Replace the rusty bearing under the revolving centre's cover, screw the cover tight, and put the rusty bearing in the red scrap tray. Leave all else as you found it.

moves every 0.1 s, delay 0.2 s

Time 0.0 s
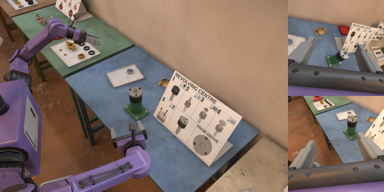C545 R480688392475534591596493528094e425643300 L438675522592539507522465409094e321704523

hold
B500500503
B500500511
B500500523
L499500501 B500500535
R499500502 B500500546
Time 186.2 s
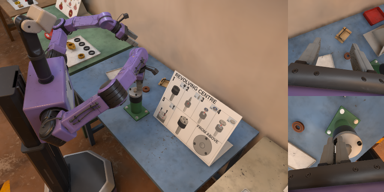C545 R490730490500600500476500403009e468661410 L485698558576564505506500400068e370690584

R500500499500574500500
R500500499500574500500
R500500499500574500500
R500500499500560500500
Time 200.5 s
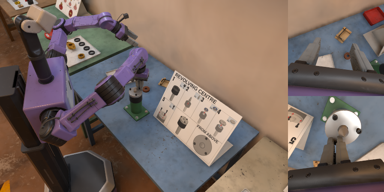C545 R491731490500600500403501523008e465657412 L486698558576564505506500400068e370690584

R499500500500500500505
hold
hold
R501500501500486500500
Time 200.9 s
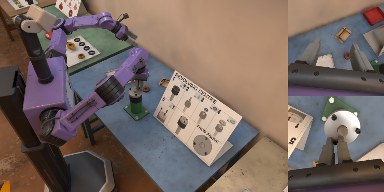C545 R490731490501600500403501523013e465657412 L485698558576564505506500400068e370690584

R500500502500462500500
R500499502500440501500
R500499499500429501500
R502500497500427500500
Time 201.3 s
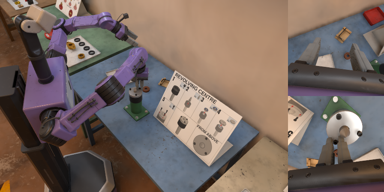C545 R490731490500600500400500498013e465658412 L485698558576564505506500400068e370690584

R502500497500426500500
R502500498500426500500
R502500500500426500500
R501500501500426500500
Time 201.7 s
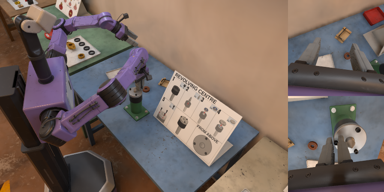C545 R491731489500600500438500422013e467660410 L485698558576564505506500400068e370690584

R501500502500425500500e501502501
R500500502500425500500
R499500502500426500500
R498500502500426500500
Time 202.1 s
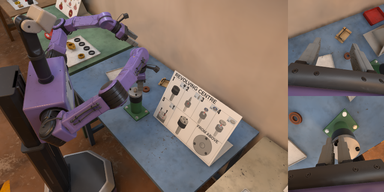C545 R491731490500600500522500403013e468662410 L485698558576564505506500400068e370690584

R498499501500426500500
R498500500500426500500
R498500500500426500500
R499500499500426500500
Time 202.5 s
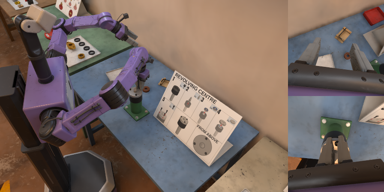C545 R491730490500600500590500456013e469663411 L485698558576564505506500400068e370690584

R500500498500426501500
R501500496500426501500
R502500496500426500500
R503500498500425500500e500499499
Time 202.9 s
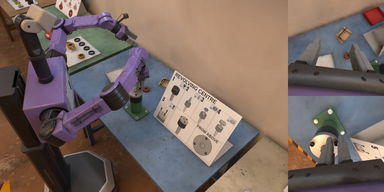C545 R490731490500600500590500543013e470664410 L485698558576564505506500400068e370690584

R502500500500425500500
R501500501500426500500
R498500501500426500500
R497500500500439500500
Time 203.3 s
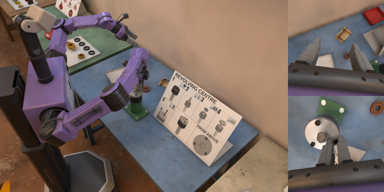C545 R491730489500600500523500597013e470664409 L485698558576564505506500400068e370689584

R497500500499463500500
hold
hold
R500499500500500500500
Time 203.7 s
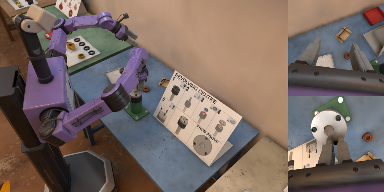C545 R490731490500600500459500591013e470664409 L485698558576564505506500400068e370689584

hold
hold
R500500500500500500487
hold
hold
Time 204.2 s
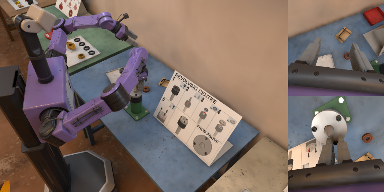C545 R490730490500600500458500591013e470664409 L485698558576564505506500400068e370689584

hold
R500500500500513500500
R500500500501537500500
R500500500501560500500
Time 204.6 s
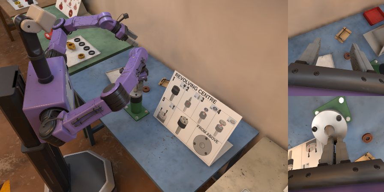C545 R490730490500600500459501591009e470664409 L485698558576564505506500400068e370689584

R500500500501571500500
R500500499500574500500
R500500499500574500500e497496501
R500500499500574500500
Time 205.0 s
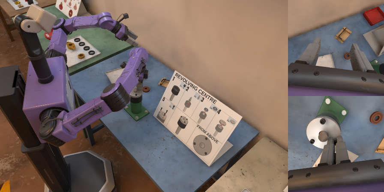C545 R490730490500600500525500597009e470664409 L485698558576564505506500400068e370689584

R500500499500574500500
R500500499500575500500
R500500499500575500500
R500500499500575500500
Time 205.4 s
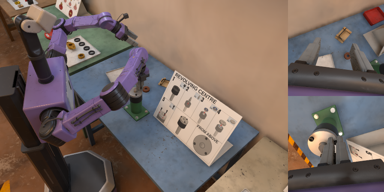C545 R490730490500600500591500541009e470663409 L485698558576564505506500400068e370690584

R500500499500574500500
R500500499500574500500e497495501
R500500499500574500500
R499500499500574500500
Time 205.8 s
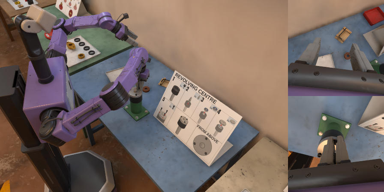C545 R491730490500600500589500454009e469663409 L485698558576564505506500400068e370690584

R499500499500574500500
R499500499500574500500
R499500499500575500500
R499500499500575501500
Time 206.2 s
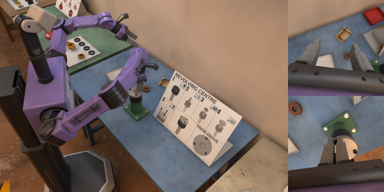C545 R491730490500600500520500402009e468661409 L486698558576564505506500400068e370689584

R499500499500574501500e496495503
R499500500500574501500
R499500500500574500500
R499500500500575500500
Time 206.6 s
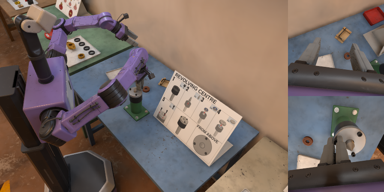C545 R491731490500600501436500423009e468660410 L486698558576564505506500400068e370690584

R500500500500574500500
R500500500500561501500
R500500500500537501500
hold
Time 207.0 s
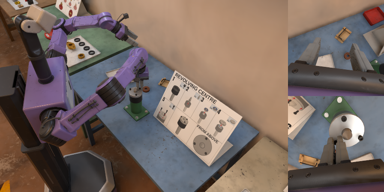C545 R491731489501600500400501502009e466659411 L485698558576564505506500400068e370690584

R500500500500503500500
hold
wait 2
R500500500500500500510
R500500500500500500505
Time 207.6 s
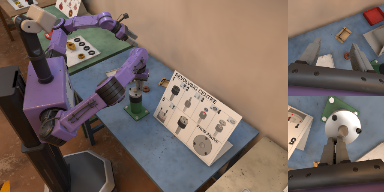C545 R491731489500600500403500524009e466658411 L485698558576564505506500400068e370690584

hold
hold
R500500500500487500500
R500500502500465500500
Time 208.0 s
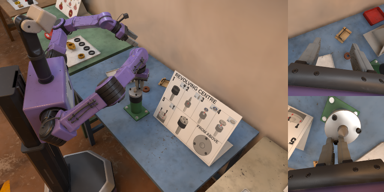C545 R491731490500600500403500524014e466658411 L485698558576564505506500400068e370690584

R500500502500445500500
R500500500500435500500e502502499
R500500498500432500500
R501500497500431500500
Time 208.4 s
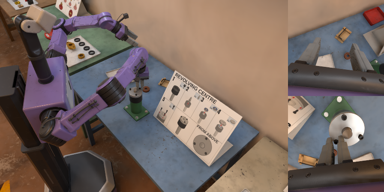C545 R491731490500600500402500481014e466659411 L485698558576564505506500400068e370690584

R502499498500431500500
R502500499500431500500
R502500500500431500500
R501500501500431500500
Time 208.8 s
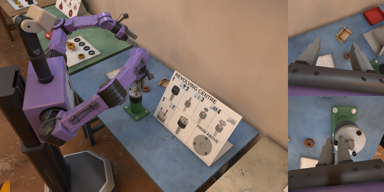C545 R491731489500600500447500415014e467660410 L485698558576564505506500400068e370689584

R500500502500431500500
R500500502500432500500
R499500502500432500500
R499500501500431500500
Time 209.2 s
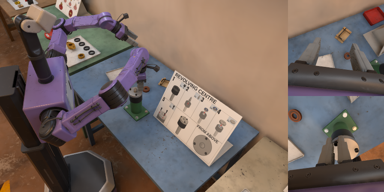C545 R491731490500600500527500404014e469662410 L485698558576564505506500400068e370689584

R498500501501431500500
R498500500501431500500
R498500500500431500500e499499499
R498500499500431500500
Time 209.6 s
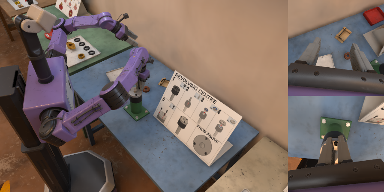C545 R491731490500600500589500455014e469663410 L485698558576564505506500400068e370689584

R499500499500431500500
R500500497500432500500
R502500496500432500500
R503500497500431500500
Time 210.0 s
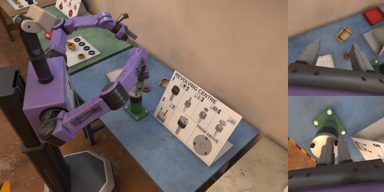C545 R490731490500600500593500536014e469663410 L485698558576564505506500400068e370690584

R503500499500431500500
R502500501500431500500
R500500501500431500500
R498500500500431500500
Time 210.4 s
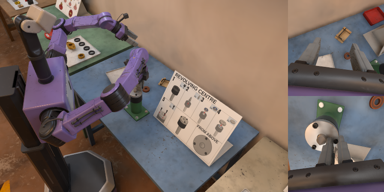C545 R491731489500600500537500593014e470664409 L485698558576564505506500400068e370690584

R497500500500444500500
R498500500500466500500
hold
hold
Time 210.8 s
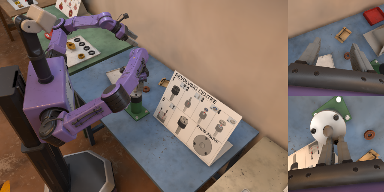C545 R491731489500600500462500593014e471665408 L485698558576564505506500400068e370690584

hold
R500500499500500500486
hold
hold
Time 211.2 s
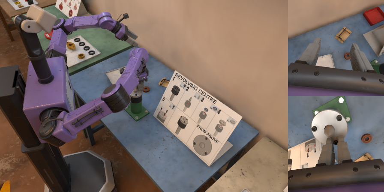C545 R491731490500600500457500590014e471665409 L485698558576564505506500400068e370690584

hold
R500500500500504500500
R500499499499525500500
R500499499499549500500e497495502
R500499499499567500500
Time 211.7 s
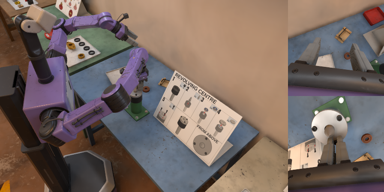C545 R491731490500600500457499591009e471665408 L485698558576564505506500400068e370690584

R500499499500573499500
R500499499500574499500
R500499499500573499500
R500499499500573500500
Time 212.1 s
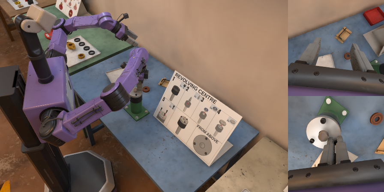C545 R491731490500600500523500597009e470664409 L485698558576564505506500400068e370689584

R500499499500574500500
R500499499500574500500
R500499499500574500500e497496501
R500499499500574500500
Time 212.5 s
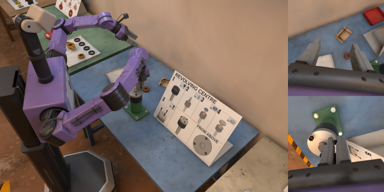C545 R491731490500600500590500544009e470664409 L485698558576564505506500400068e370689584

R500499499500574500500
R500499499500574500500
R500499499500573500500
R500499499500574500500
